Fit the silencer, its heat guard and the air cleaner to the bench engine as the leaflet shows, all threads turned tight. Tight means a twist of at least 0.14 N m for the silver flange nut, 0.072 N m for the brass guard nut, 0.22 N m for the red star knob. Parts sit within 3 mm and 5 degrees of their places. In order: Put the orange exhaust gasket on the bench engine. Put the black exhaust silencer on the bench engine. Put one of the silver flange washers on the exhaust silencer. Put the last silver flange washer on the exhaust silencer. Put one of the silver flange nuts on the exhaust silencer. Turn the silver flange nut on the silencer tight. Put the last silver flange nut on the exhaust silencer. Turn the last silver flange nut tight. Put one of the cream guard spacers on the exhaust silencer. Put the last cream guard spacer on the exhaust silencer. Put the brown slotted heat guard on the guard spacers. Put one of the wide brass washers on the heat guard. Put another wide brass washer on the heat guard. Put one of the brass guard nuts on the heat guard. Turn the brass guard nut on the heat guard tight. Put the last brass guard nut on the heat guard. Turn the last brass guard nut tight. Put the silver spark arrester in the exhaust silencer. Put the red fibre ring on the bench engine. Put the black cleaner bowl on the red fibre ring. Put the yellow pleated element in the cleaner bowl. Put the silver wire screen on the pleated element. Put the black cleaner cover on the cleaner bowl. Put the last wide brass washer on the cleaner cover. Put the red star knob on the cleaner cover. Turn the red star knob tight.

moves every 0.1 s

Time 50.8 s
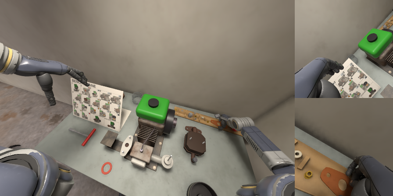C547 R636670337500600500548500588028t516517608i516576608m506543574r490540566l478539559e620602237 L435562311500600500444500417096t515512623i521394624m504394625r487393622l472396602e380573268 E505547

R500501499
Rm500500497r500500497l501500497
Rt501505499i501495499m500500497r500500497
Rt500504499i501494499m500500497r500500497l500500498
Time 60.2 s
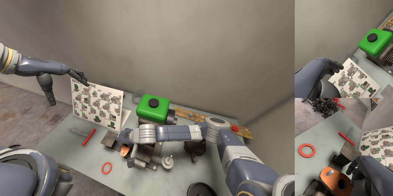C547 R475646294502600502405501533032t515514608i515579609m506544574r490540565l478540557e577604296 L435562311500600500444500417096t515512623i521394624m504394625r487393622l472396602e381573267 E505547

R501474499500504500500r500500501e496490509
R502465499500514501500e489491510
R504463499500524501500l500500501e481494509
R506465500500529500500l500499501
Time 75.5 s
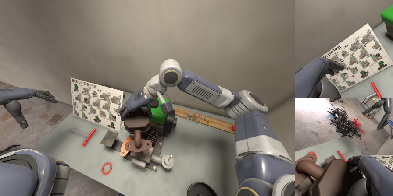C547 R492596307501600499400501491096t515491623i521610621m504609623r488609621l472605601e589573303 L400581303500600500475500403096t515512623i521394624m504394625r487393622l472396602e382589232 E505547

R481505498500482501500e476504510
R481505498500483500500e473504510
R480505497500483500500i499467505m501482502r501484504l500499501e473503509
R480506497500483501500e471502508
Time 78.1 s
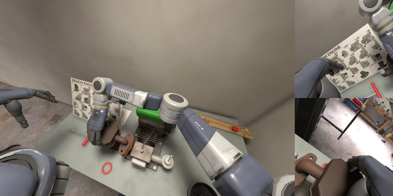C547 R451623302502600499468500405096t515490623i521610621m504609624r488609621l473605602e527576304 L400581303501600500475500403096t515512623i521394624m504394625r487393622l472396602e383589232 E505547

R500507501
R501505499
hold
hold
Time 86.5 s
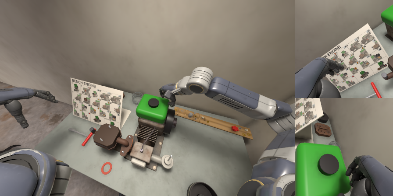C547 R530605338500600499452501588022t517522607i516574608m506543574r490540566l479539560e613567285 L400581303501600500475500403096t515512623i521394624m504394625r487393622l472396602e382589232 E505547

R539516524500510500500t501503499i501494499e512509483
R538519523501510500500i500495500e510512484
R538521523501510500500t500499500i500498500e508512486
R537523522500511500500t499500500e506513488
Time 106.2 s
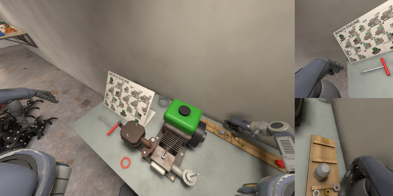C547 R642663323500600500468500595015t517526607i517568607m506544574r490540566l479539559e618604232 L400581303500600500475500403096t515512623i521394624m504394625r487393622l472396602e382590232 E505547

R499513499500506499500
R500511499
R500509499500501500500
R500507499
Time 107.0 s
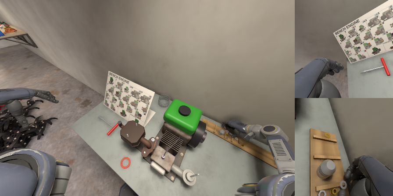C547 R642669323500600500474500596012t517528607i517567608m506544574r490540566l479539559e616607232 L400581303500600500475500403096t515512623i521394624m504394625r487393622l472396602e382590232 E505547

Ri500495500
Rt500502500i501495500
Ri501494500
Rt501501500i501495500
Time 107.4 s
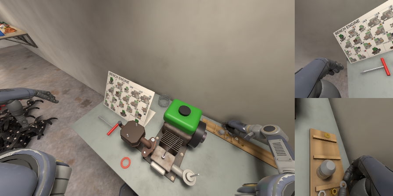C547 R642669323500600500473500596006t517531607i518561609m506544574r490540566l479539559e616607232 L400581303500600500475500403096t515512623i521394624m504394625r487393622l472396602e382590232 E505547

Rt500502499i500500499
Rt500503499
Rt500500499i500498499
Rt500501499i500494499m500500498r500501498l500500499
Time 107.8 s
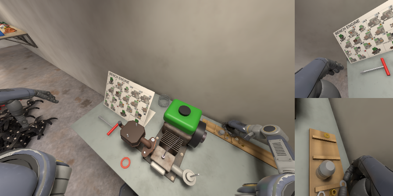C547 R642669323500600500473500596004t517533606i518561608m506544574r490540566l479539559e616607232 L400581303500600500475500403096t515512623i521394624m504394625r487393622l472396602e382590232 E505547

Ri501494498m500500497r500500497l501500497
Rt501503499m500500497
Rt500504498i501495498m500500497r500500497
Rm500500497r500500497l501500498
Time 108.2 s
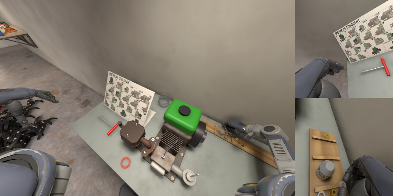C547 R642669323500600500473500596004t518532606i518559608m506544571r490540563l479539557e616607232 L400581303500600500475500403096t515512623i521394624m504394625r487393622l472396602e382590232 E505547

Rt500503498m500500497l500500498
R500499500m500500497r500500497l500500498
R500492500
R500482499501501500500m500500497r500501498l500501498
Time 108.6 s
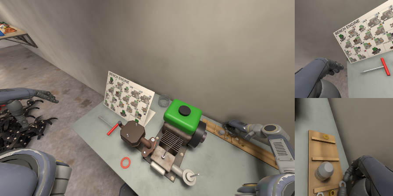C547 R642667323500600500474500596004t518532606i518559608m506544567r490540559l479539554e616607232 L400581303500600500475500403096t515512623i521394624m504394625r487393622l472396602e382590232 E505547

R500471498501505500500e507489489
R499463498500509500500
R497458497500512500500m500501499r500501499l500501499
R496457496500514500500
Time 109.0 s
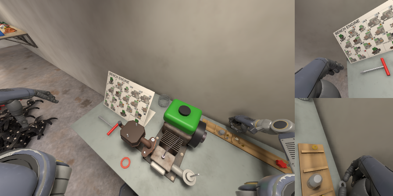C547 R641650323501600500488500599005t518532606i518559608m506544565r490541558l478541553e619602226 L400581303500600500475500403096t515512623i521394624m504394625r487393622l472396602e382589232 E505547

R495457495500515500500e507484486
R494457494500516501500e507482487
R493457492500517501500e506483488
R492458491500518500500e505483489
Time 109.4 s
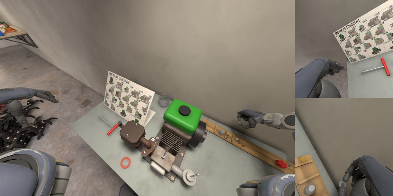C547 R639631320501600500513500599005t518532606i518559608m506545564r490541558l478541552e622594219 L400581304500600500475500403096t515512623i521394624m504394625r487393622l472396602e382589232 E505547

R490459489500518500500e505483491
R489459488500517501500e505482493
R487460487500517501500e506480494
R486461485500516501500
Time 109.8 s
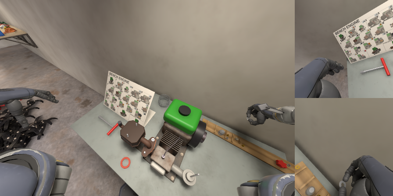C547 R633613315501600500539500592005t518532606i518559608m506545564r490541558l478541552e624586216 L400581304500600500475500403096t515512623i521394624m504394625r487393622l472396602e382589233 E505547

R484463483500515501500
R483466482500513500500
R484477482499510500500
R486488485499507501500
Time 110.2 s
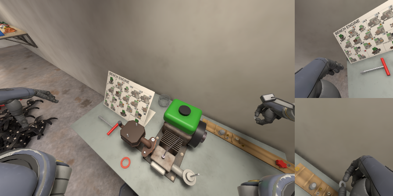C547 R627601307501600500555500584005t518532606i518559608m506545564r490541558l478541552e626579214 L400581304500600500475500403096t515512623i521394624m504394625r487393622l472396602e382589233 E505547

R492495491500504501500
hold
R500500499
hold
hold
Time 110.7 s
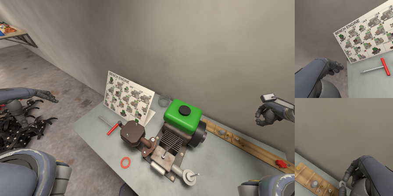C547 R625600306500600500557500582005t518532606i518559608m506545564r490541558l478541552e625579213 L400581304500600500475500403096t515512623i521394624m504394625r487393622l472396602e382589233 E505547

B497503493
B491509482
B484516469
B479522458
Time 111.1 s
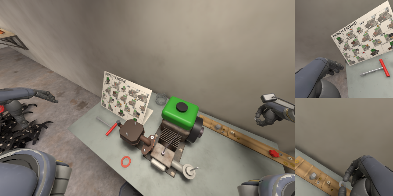C547 R625600305500600500557501582005t518532606i518559608m506545564r490541558l478541552e626579215 L399580303500600500475500403096t515512623i521394624m504394625r487393622l472396602e382589230 E505547

B474527448
B470531440
B467535433
B466538428
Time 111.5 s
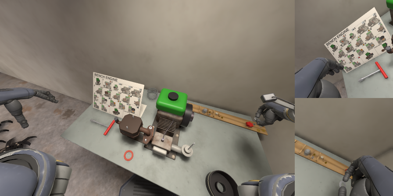C547 R625600306500600500557500582005t518532606i518559608m506545564r490541558l478541552e625579213 L400580303500600500475500403096t515512623i521394624m504394625r487393622l472396602e381589232 E505547

R498499500 B465539426
B465538426
B465537428
B467535432
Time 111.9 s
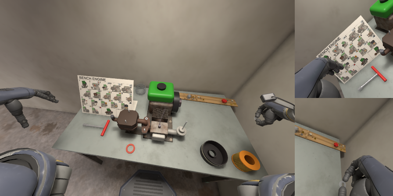C547 R625600306500600500557500582005t518532606i518559608m506545564r490541558l478541552e628579218 L400581304500600500475500403096t515512623i521394624m504394625r487393622l472396602e384589232 E505547

B470532438
B475528447
B479523457
B484516468
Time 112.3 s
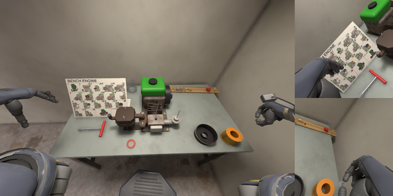C547 R625600306500600500557500582005t518532606i518559608m506545564r490541558l478541552e627579216 L400581304500600500475500403096t515512623i521394624m504394625r487393622l472396602e383589233 E505547

B490509480
B496504492
hold
hold
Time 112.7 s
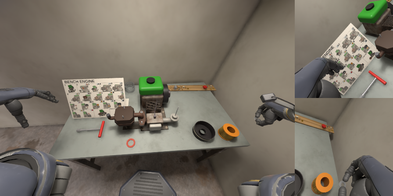C547 R625600306500600500557500582005t518532606i518559608m506545564r490541558l478541552e625579213 L400581304500600500475500403096t515512623i521394624m504394625r487393622l472396602e382589233 E505547

hold
hold
hold
R492498500
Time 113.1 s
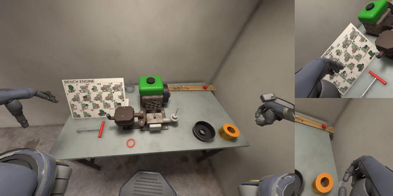C547 R625600306500600500557500582005t518532606i518559608m506545564r490541558l478541552e625579213 L400581304500600500475500403096t515512623i521394624m504394625r487393622l472396602e382589233 E505547

R483497502
R473498503500501500500
R465500504e506493518
R457502506500502500500e508491527
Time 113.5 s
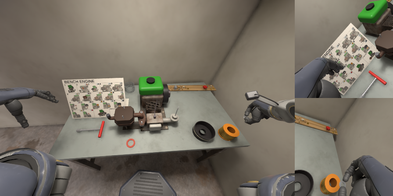C547 R611600308500600500558500582005t518532606i518559608m506545564r490541558l478541552e627577218 L400581304500600500475500403096t515512623i521394624m504394625r487393622l472396602e382589233 E505547

R452503506e508490536
R450505507500502500500e508489543
R450505507500502500500e506486550
R450506507500502501500t499503498r499501499e502471553
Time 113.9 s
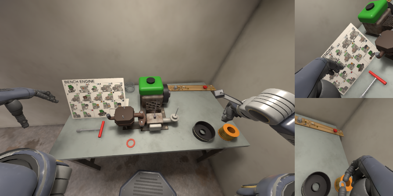C547 R589602311500600500560500580005t518532606i518559608m506545564r490541558l478541552e630572237 L400581304500600500475500403096t515512623i521394624m504394625r487393622l472396602e382589232 E505547

R450507507500502501500e496457556
R450507506500502500500e487450561
R450507506500503500500e478460566
R450508506500503501500e470478567
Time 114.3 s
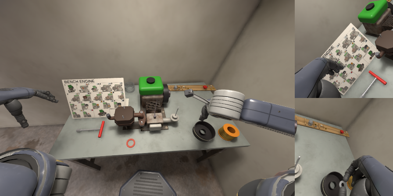C547 R567605315501600500563499578005t518533606i518560608m506545564r490542557l478541552e625552264 L400581303500600500475500403096t515512623i521394624m504394625r487393622l472396602e382589232 E505547

R450509507500503501500e462487565
R450509507500502501500e454478557
R451510506500502501500e448472548
R451510506500503501500e447485543
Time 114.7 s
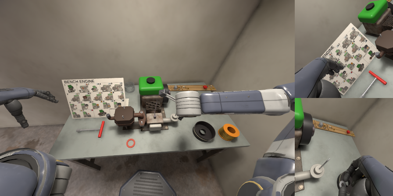C547 R545610318501600500566500575005t518533606i518560608m506545564r490542557l478541552e605543290 L400581303500600500475500403096t515512623i521394624m504394625r487393622l472396602e382589232 E505547

R451511506e445496538
R451513506500502500500e444497532
R452513506500502500500e446505527
R453514506500502501500e449512521
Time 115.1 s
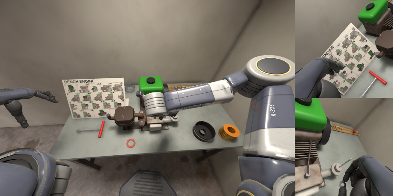C547 R526615321501600500569500573005t518533606i518560608m506545564r490542557l478541552e581543305 L400581303500600500475500403096t515512623i521394624m504394625r487393622l472396602e382589232 E505547

R454517506500502501500e449507515
R454519505500502501500e449507511
R456521505e452514508
R460525505501501500500e456519505
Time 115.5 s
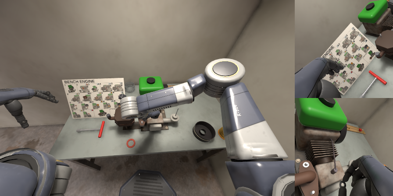C547 R503625324500600500571500570005t518533606i518560608m506545564r490542557l478541552e558547310 L400581303500600500475500403096t515512623i521394624m504394625r487393622l472396602e383589232 E505547

R467527504501501500500e462520502
R479525502500501501500
R490521501500501501500
R497512500
